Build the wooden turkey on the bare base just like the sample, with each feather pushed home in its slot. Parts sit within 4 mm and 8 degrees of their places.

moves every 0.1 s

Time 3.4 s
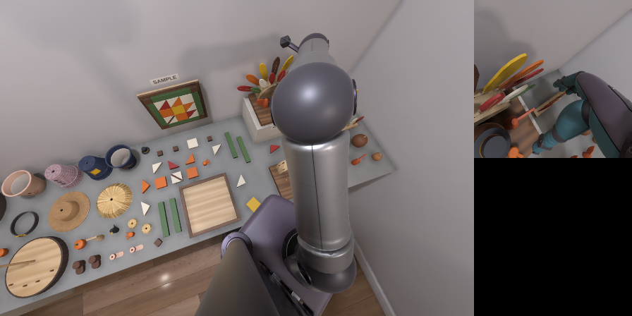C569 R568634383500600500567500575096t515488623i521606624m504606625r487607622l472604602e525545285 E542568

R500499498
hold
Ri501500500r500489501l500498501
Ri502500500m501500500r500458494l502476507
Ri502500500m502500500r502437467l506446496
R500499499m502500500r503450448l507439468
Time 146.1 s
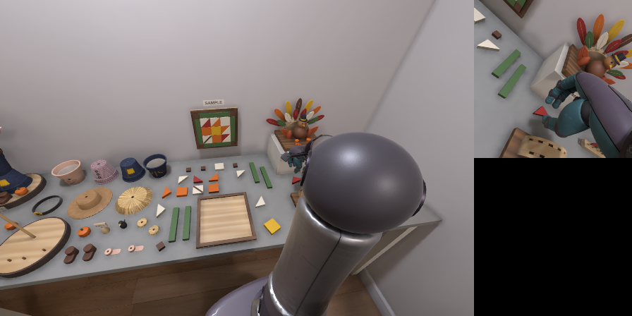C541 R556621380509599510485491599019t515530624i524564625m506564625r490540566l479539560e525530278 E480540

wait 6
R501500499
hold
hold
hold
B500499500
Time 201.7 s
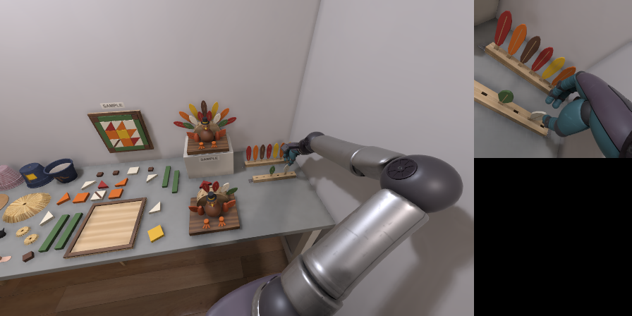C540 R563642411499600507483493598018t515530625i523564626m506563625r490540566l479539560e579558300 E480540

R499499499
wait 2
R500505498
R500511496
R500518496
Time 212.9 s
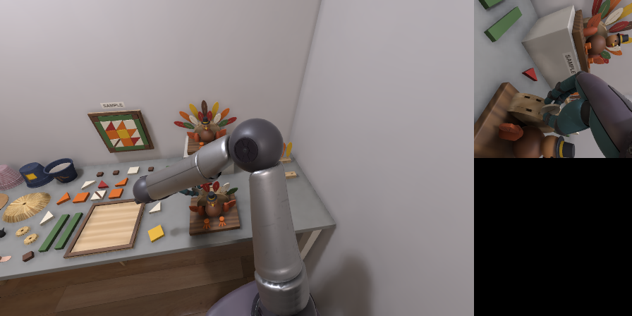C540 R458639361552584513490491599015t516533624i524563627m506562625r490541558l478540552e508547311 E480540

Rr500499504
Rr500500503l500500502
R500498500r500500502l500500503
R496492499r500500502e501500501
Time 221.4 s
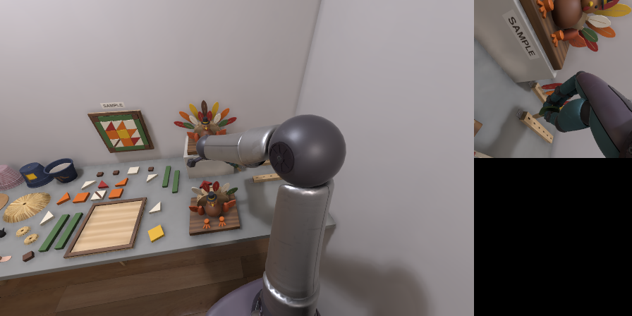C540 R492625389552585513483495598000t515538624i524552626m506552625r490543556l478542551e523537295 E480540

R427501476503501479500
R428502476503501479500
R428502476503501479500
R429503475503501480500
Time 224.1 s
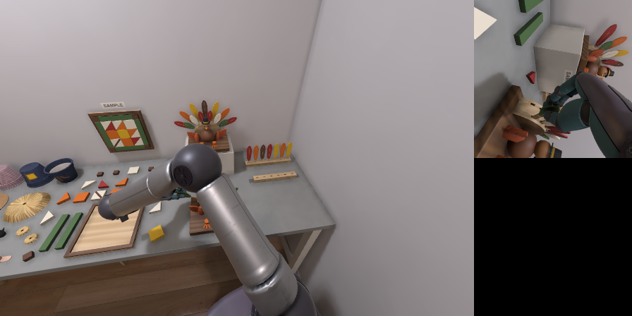C540 R443641359581556516483496598000t515538624i524552626m506552625r490543556l478542551e480560311 E480540

R504501500
R505501501
R507501502
R508501502e505499504
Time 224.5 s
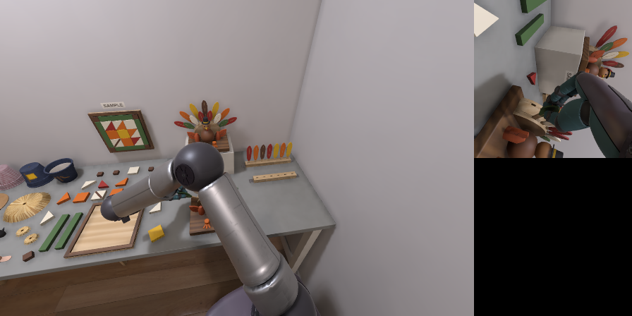C540 R444642359581556518481496598000t515538624i524552626m506552625r490543556l478542551e481560311 E480540

R509502502
R509504501
R508505500
hold
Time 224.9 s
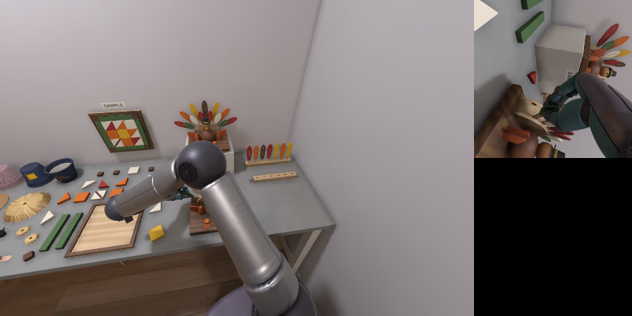C540 R446643360581556519480496598000t515539624i524552626m506552625r490543556l478542551e482559312 E480540

hold
hold
hold
R507503500t504524490i497488495m499489494
R510505501t504526488i496486494m499487493
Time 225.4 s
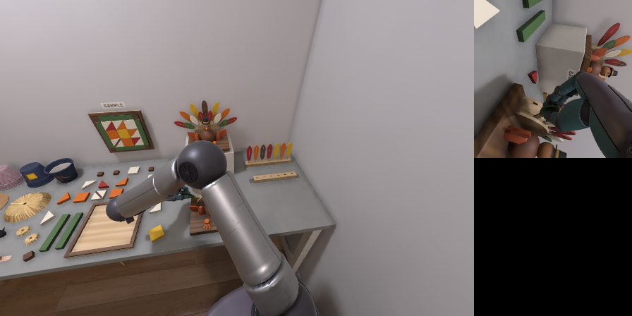C540 R447644360581556519480496598000t515539624i525552626m507552625r490543556l478542551e482559312 E480540

R513507501
R514508501t504527488m497487493
R511506501
hold
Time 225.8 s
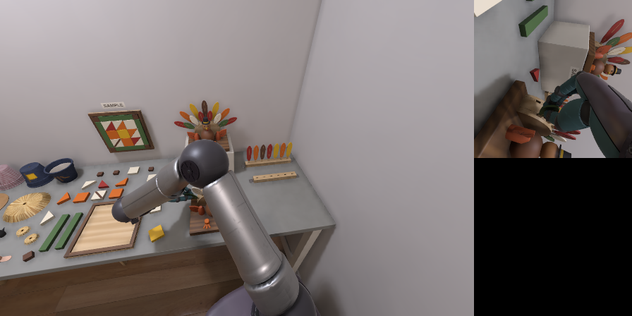C540 R450646360581556519480496598000t516539624i524552626m508552625r490543556l478542551e483559313 E480540

hold
hold
R503500500t502520492i497490496m497489494
R502500499t501507498i499497499m499497499
Rt500499500i500501500m500501500
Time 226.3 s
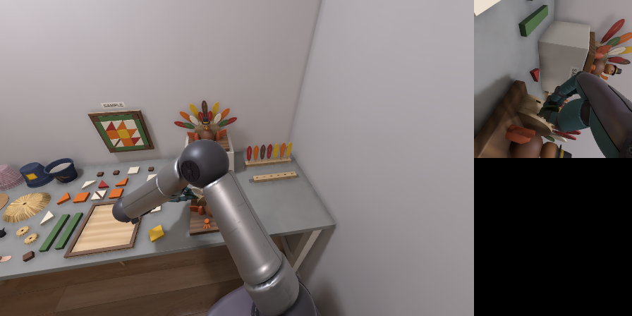C540 R450646361580556519480496598000t516538624i524553626m508552625r490543556l478542551e483559313 E480540

R502500499t500497500i500503500m501503500
Rt500495500i501507501m501505500
Rt500491499i500512500m500511499r500498504l501498502
Rt500494500i500507499m499508500r500499504l501497503
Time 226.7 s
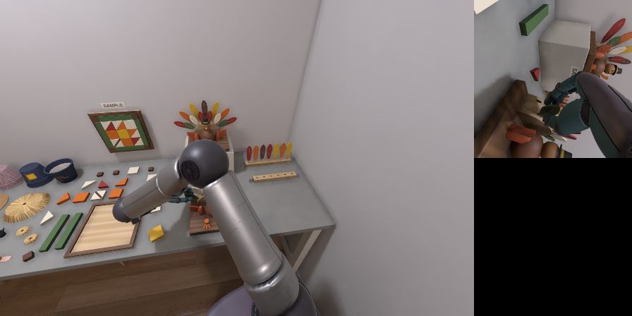C540 R450646360581556518481496598015t516531624i524562626m509561625r490542558l479540552e483559313 E480540

Rt499498500m498504500r500498507l500498506
hold
R497496499i500499500r500500503l500500503
R491492498t500501500r500500502l501500502
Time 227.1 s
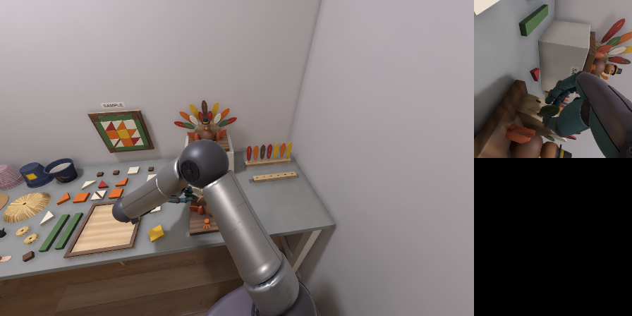C540 R450646360581556518481496598017t515531624i524563625m507562625r490541563l478539558e483559313 E480540

R486483499500500502500t500499500i500501500m499501500r500500502
R484473502500500503500l500500502
R493461509499500507500r500500502l500500501
R508453518498499511500m500501500e534475492
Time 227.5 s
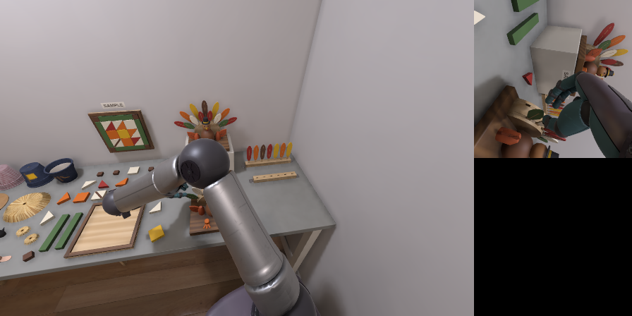C540 R445637362578560518481496598019t515530624i524564625m506563625r490541566l478539559e484557311 E480540

R524447526498499514500e549467489
R533444531498499516500e556465485
R536445533498500516500
R539448535498500517500
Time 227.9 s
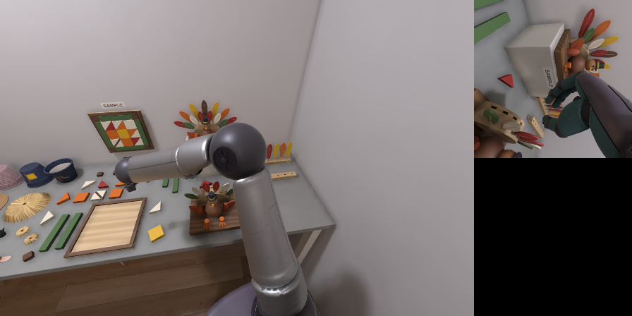C540 R454621371567573517481495598019t515530624i524564625m506564625r490541566l479539559e500546307 E480540

R542456538498500517500
R547467542498499517500
R551479546498499517500
R553488548498499517500
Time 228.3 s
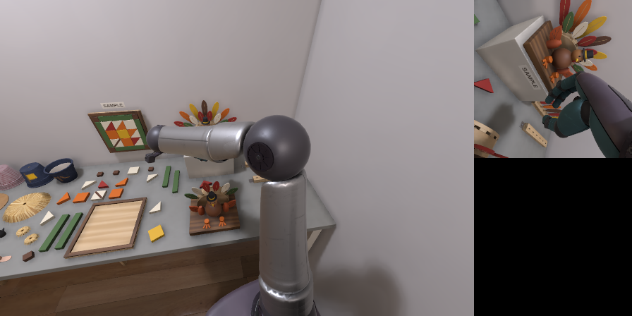C540 R468611385552584514481495598019t515530624i524564625m506564625r490541566l479539559e514540300 E480540

R554494549498500517500e533496497
R555496549498500517500
R555498549498500517500
R555500549498499517500
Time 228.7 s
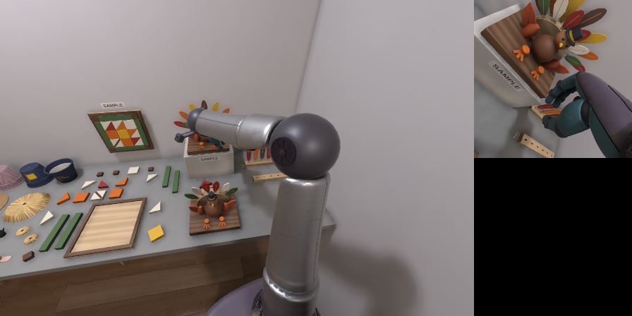C540 R484611401536593512482495598019t515530624i524564625m506564625r490541566l479539559e524539300 E480540

R554504549498499517500
R554510549498500517500
R553517548498500517500e537519529
R551523546499500517500e541524533
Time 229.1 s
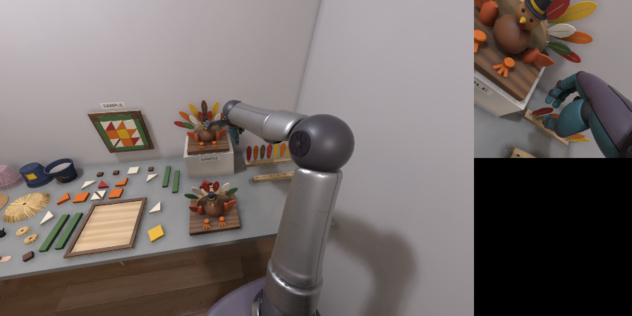C540 R500614417518598509483494598019t515530624i524564625m506564625r490541566l479539559e534542306 E480540

R548529544499500516500
R546533541499500515500
R538534533499500513500
R526533522499500509500
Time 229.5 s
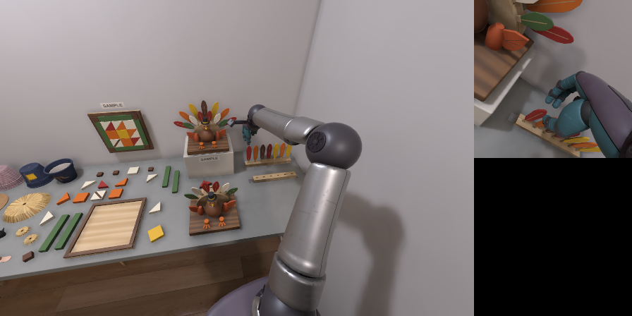C540 R515626432502600507483493598019t515530624i524564625m506564625r490541566l479539559e549553319 E480540

R513525511
R505515504
hold
hold
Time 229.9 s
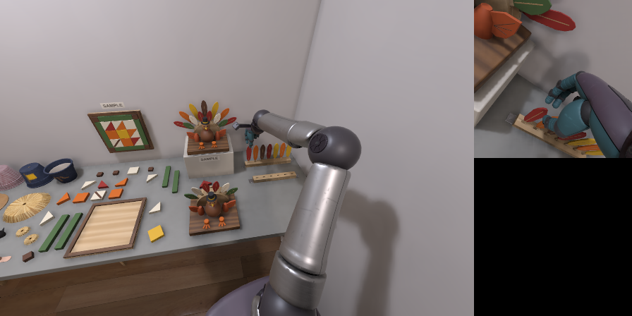C540 R517631434499600507483493598019t515530624i524564625m506564625r490541566l479539559e552557323 E480540

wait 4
R499499498
hold
hold
hold
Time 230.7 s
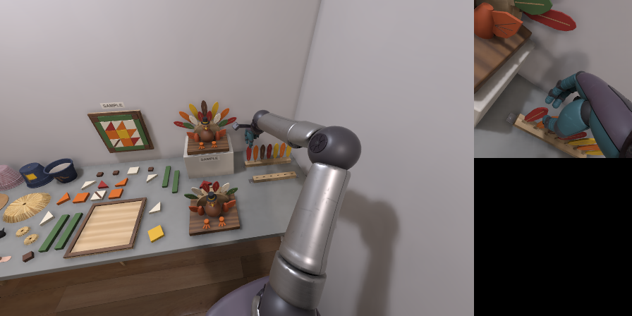C540 R517631434499600507484493598019t515530624i524564625m506564625r490541566l479539559e552557323 E480540

R499505501
R499511503
R500519504
R500523502
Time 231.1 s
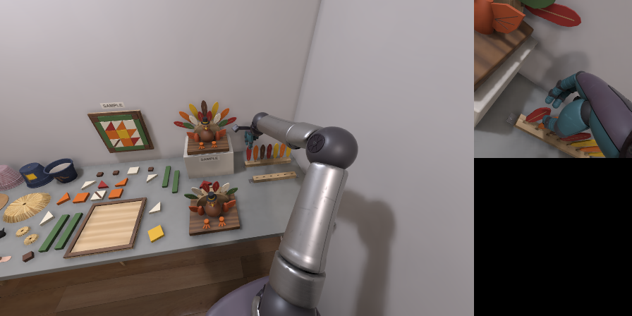C540 R516635435499600507484493598019t515530624i524564625m506564625r490541566l479539559e552558324 E480540

R500524500
R500521499
R500515499
R500508499501500501500
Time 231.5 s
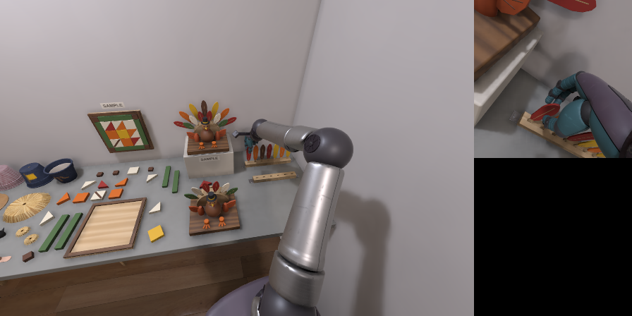C540 R516642435499600507484493598019t515530624i524564625m506564625r490541566l479539559e551560326 E480540

hold
hold
R500499499500500500500
Rt500505500i500495500m500495500
hold
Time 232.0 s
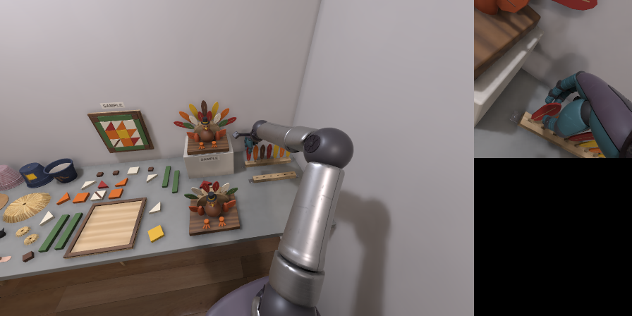C540 R516642435498600507484493598017t515531624i524563625m506563625r490541566l479539559e551560326 E480540

Ri500495500m500495500
Rt500504500i500495500m500495500
Rt500504500i500495500m500495500
Rt500504500i500495500m500495500
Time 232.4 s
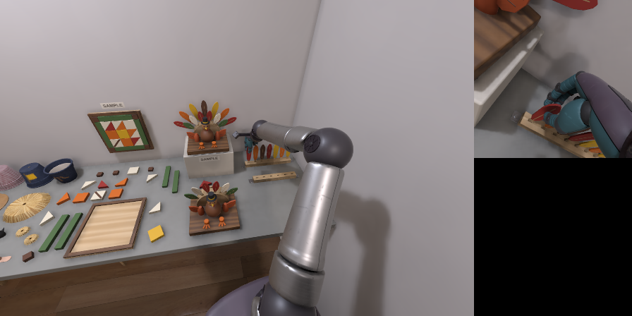C540 R516642435498600507484493598006t515536624i524557626m506557625r490541566l479539559e551560326 E480540

Rt500504500i500495500m500495500
Rt500501500i499499500m500499500
Rt501507497i499497498m500498498r500500499l500500499
Rt502513495i498495497m500496497r500500497l501500497
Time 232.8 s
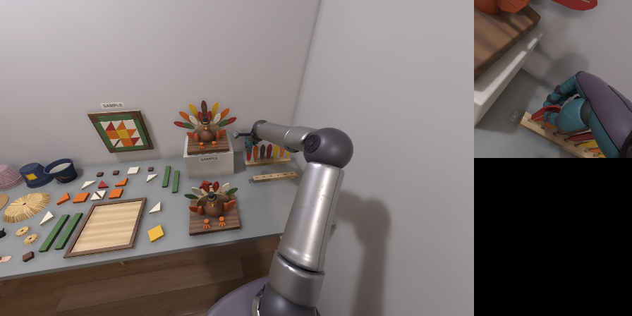C540 R516642435499600507484493598001t515537625i524554626m506554625r490541566l479539559e551560326 E480540

R500498499t502516494i498493497m499494496
R500494499t502514495m499493497r500500497l501501497
R500489499r500500497l501501497
R501485499r500500497
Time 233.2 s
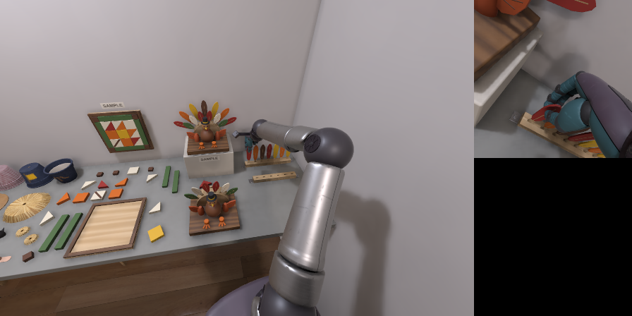C540 R516641435498600507483493598000t515539624i523554625m506553625r490541562l479540555e551559326 E480540

R501482499r500500497l500500498
R501480499
R500479500t501514495r500501497l500500498
R500484499
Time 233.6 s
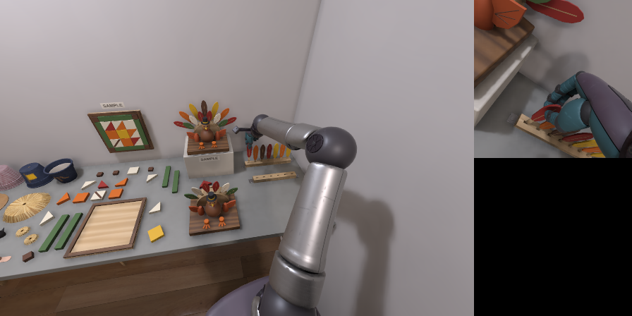C540 R517636435499600507484493598000t515539624i523553625m506553625r490540560l479540553e551558324 E480540

hold
Rr499501498l500501499
hold
hold
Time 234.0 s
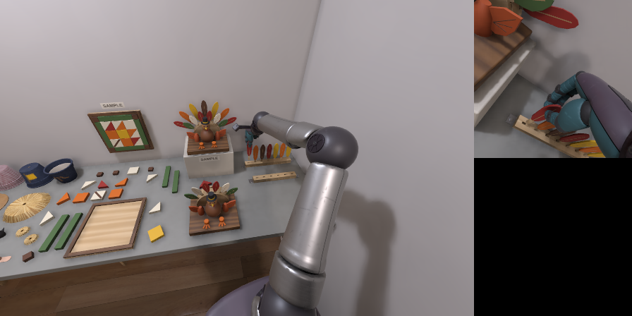C540 R516633435498600507484493598000t515539624i523553625m506553625r490542557l479540552e551558324 E480540

R494491496501500497500e495496497
R488481492502500493500r500501499l500501499
R477467486503499487500
R471455481503499482500
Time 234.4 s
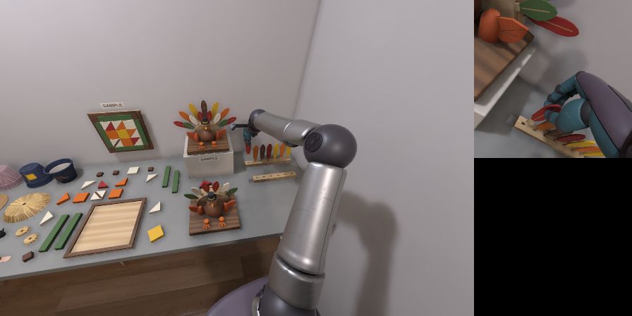C540 R514629433504600509483492598000t515539624i523553625m506553625r490543556l478542551e548554321 E480540

R465449476504499478500
R463448473504500477500
R462457466505500476500
R461468459505500476500e464481472
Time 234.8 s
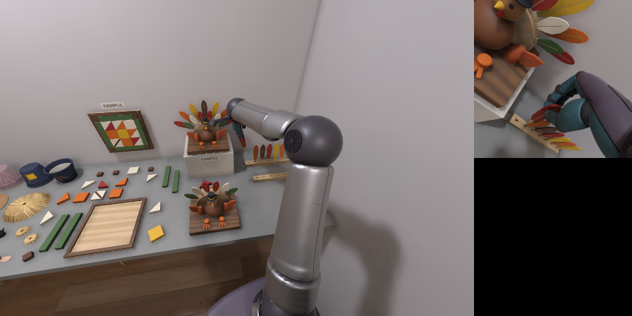C540 R503613425528595513480493598000t515539624i523553625m506553625r490543556l478542550e534546314 E480540

R461481450505499476500e468483472
R461491444504499476500
R461497441504500476500
R461500441504500477500
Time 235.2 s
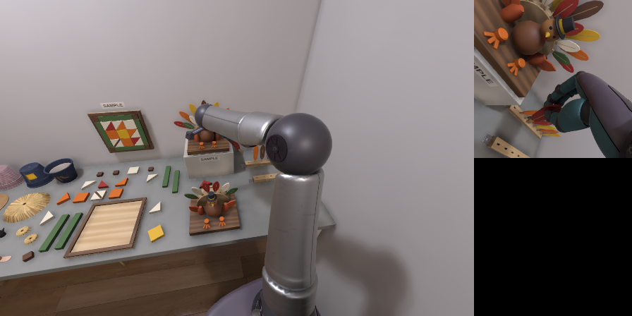C540 R490607407552584518478493597000t515539624i523553625m506553625r490543556l478542550e522540302 E480540

R457501449504500477500
R451502459504500476500
R443503474504500476500
R437505487504500476500
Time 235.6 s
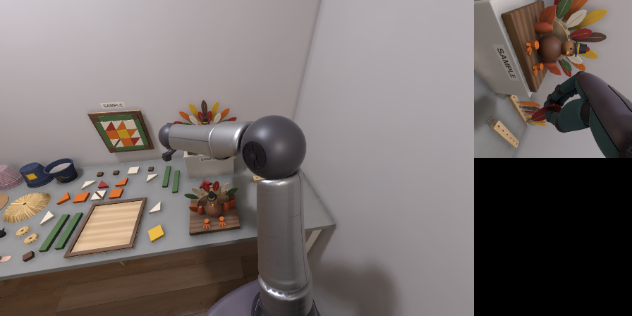C540 R475607393572566521476495597000t515539624i523553625m506553625r490543556l478542550e511541303 E480540

R435512494504500478500e442537536
R437521494503500480500
R445535491502500485500
R455546487502500490500
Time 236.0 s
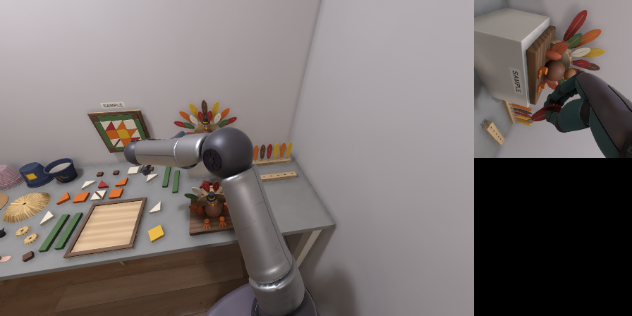C540 R458611391584550523475496597000t515539624i523553625m506553625r490543556l478542550e493553313 E480540

R463554483501500494500
R469558481501500496500
R470557478501500497500e464536509
R470553473e466535505
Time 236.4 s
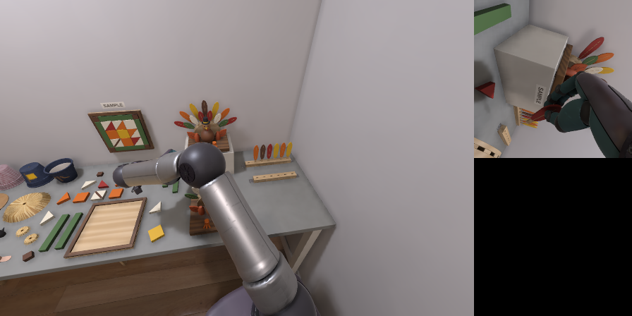C540 R444630385587542524475497597000t515539624i523553625m506553625r490543556l478542550e480564316 E480540

R467540464500500498500e468530498
R464526454e469523490
R463514448e471517484
R467510449e475513482
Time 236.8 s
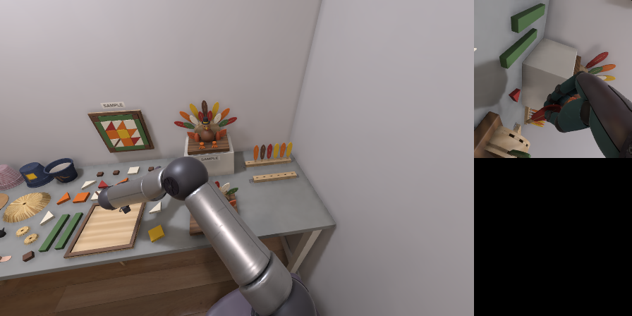C540 R434640375588541524475497597000t515539624i523553625m506553625r490543556l478542550e470573314 E480540

R483509463t500513495e485507488
R499509478e495502495
R507506491
R507503497
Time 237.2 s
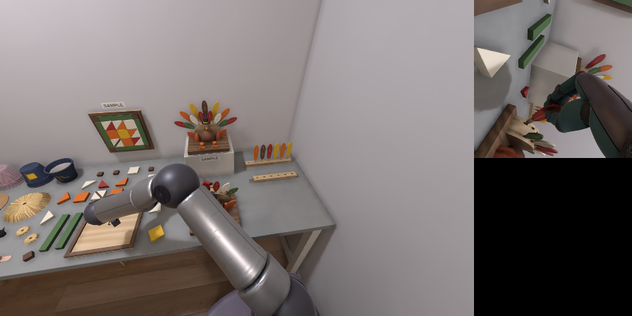C540 R429644363588540524475497597000t514539624i523553625m506553625r490543556l478542550e467574312 E480540

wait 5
R502499500
hold
hold
hold
hold
R502500499
R503500500
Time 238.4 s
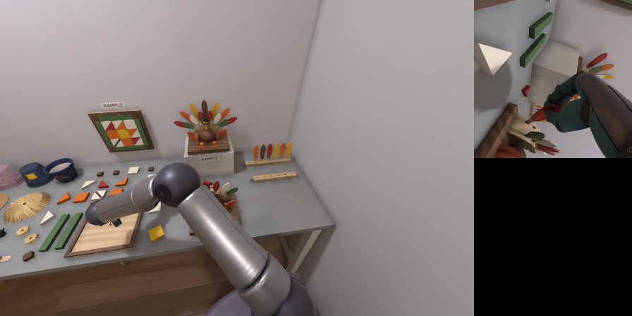C540 R430644363588541524475498597000t514539624i523553625m506553625r490543556l478542550e467574312 E480540

R504501500
R506500502
R507500502
R508500503
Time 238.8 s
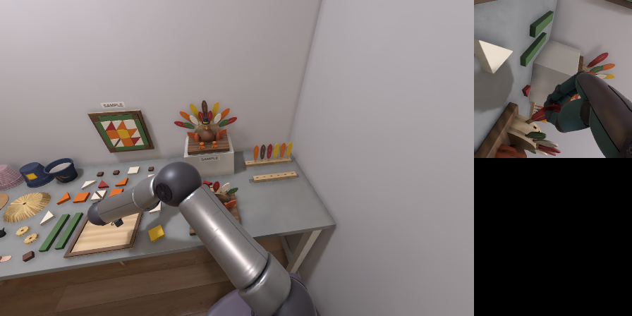C540 R431645364588541524475498597000t514539624i523553625m506553625r490543556l478542550e468573312 E480540

R509502502
R510503501
R509503500
hold
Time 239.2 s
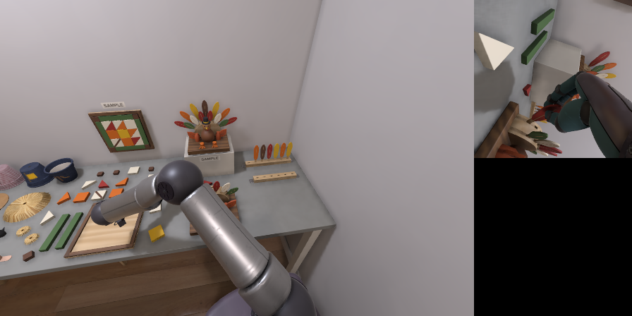C540 R433645364588541524475498597000t514539624i523553625m506553625r490543556l478542550e469572312 E480540

hold
hold
hold
R507501501t501516494i499492497m500492495
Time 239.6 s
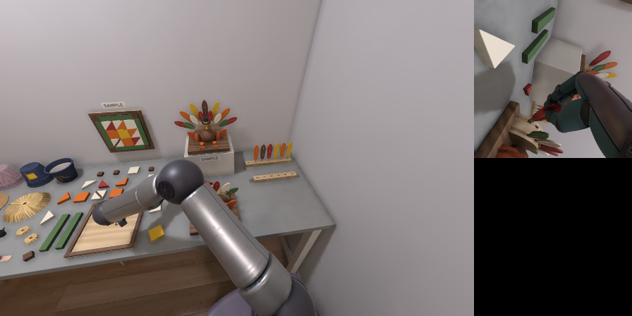C540 R434646364588541524475498597000t514539624i523553625m506553625r490543556l478542550e469572313 E480540

R511503501t502522490i498489495m500489493
R515505502t502523490m499488493
R516505502
R513504501
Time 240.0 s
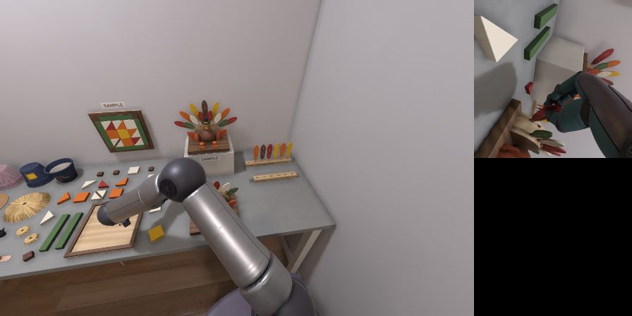C540 R437647365588541524475498597000t514540623i524553625m504553624r490543556l478542550e470571313 E480540

hold
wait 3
R503500501t502512496i499494498m501494497
R502500500t500501500i500499500m500499500
Rt500498500i500502500m500502500
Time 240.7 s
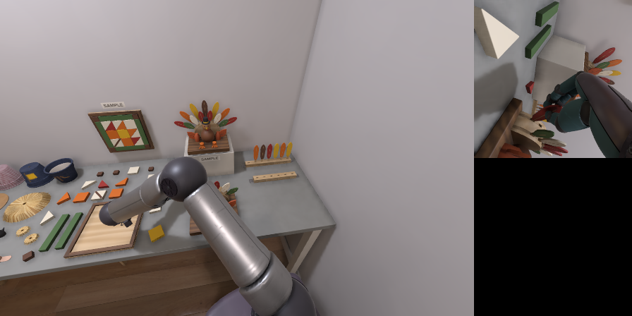C540 R438647365588541524475498597000t513538624i524553625m504554625r490543556l478542550e471571313 E480540

R502500500t500496500i500504500m499504500
Rt501494500i500508500m500507500r500499502l500499501
R501499500t501494500i500508500m501507500r500497503l501498505
Ri500505500m502504500r500498506l500499504
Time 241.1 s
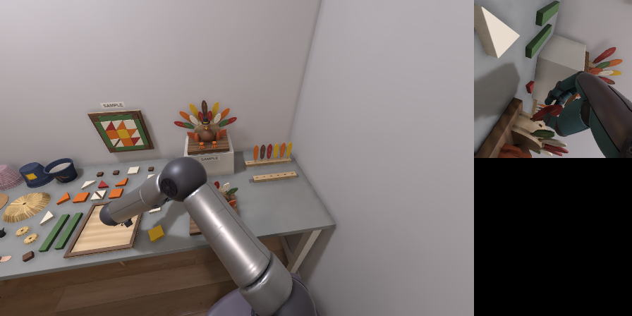C540 R438647365588541524475498597013t514533624i524560625m504561625r490541558l478541552e471571313 E480540

Rr500499504l501498504
Rm501500501l501499504
R500498499t501500501r500500502l501499504
R494496498r500500502
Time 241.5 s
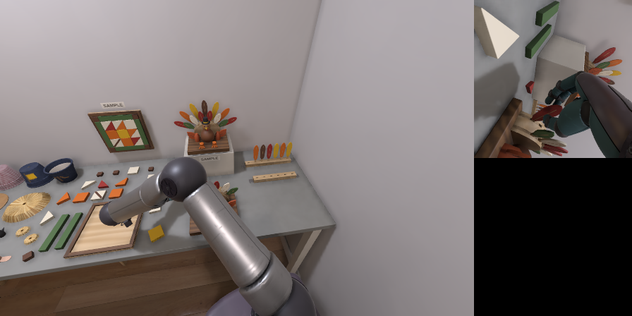C540 R438647365588541524475498597016t515531624i524562625m506562625r490540563l479539558e471571313 E480540

R487492497t501499500i500502500m500502500r500500502
R484484495500500502500t500499500r500500502l500500501
R488475494500500504500r500500502e503492495
R507465493499500506500r500500502e521474495
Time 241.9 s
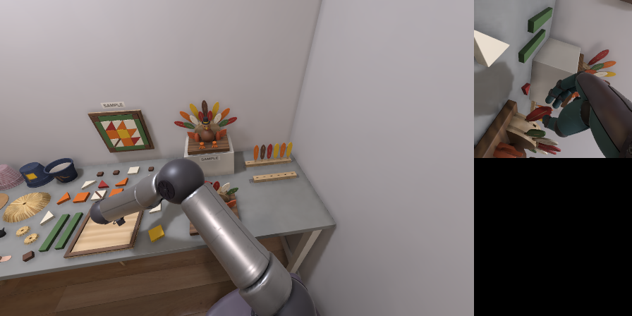C540 R433642363587543524475497597019t515530624i524564625m506564625r490540565l479539559e470571312 E480540

R528458494499500509500e539458494
R545453495499500511500e554447490
R552452498498500512500
R552452505498500512500
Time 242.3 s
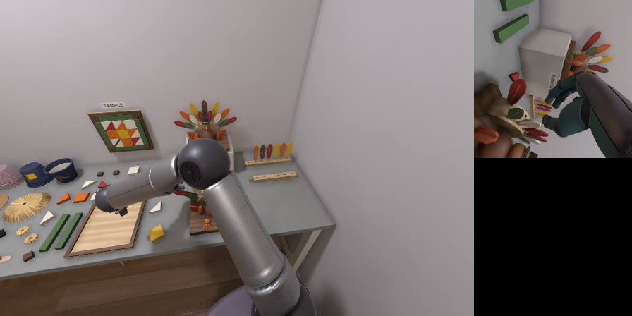C540 R446628363582553523475496597019t515530625i524564625m506564625r490540566l479539559e484556309 E480540

R551453513498500512500
R547454524498500512500
R543456534498500513500
R539458542498500512500
